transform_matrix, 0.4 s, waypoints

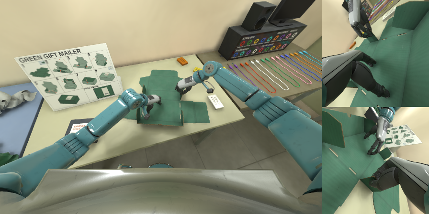R 563 -129 56, 17 0 -98, 6 100 1, 0, tips 15 39 124, 21 51 126, 4 52 124. L 475 41 16, 4 1 -100, -75 66 -3, 89, tips 14 7 124, 21 -97 127, 4 -96 125. Base. Head 0 57. Camera 131 0 565, 54 0 -84, 0 -100 0
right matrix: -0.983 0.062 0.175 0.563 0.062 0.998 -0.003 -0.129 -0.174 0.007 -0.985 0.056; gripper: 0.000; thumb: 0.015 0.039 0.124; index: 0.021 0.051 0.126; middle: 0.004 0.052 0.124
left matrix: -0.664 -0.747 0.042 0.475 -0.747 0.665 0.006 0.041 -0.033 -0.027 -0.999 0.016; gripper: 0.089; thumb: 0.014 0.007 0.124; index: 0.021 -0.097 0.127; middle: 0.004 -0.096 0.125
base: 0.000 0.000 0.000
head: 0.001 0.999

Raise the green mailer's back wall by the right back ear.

right matrix: -0.930 0.059 0.363 0.542 0.057 0.998 -0.017 -0.128 -0.363 0.004 -0.932 0.052; thumb: 0.019 0.068 0.110; index: 0.019 0.032 0.116; middle: 0.005 0.044 0.120
left matrix: -0.665 -0.746 0.049 0.474 -0.747 0.665 -0.002 0.043 -0.031 -0.038 -0.999 0.001; gripper: 0.074; thumb: 0.015 -0.004 0.126; index: 0.021 -0.098 0.126; middle: 0.004 -0.096 0.126
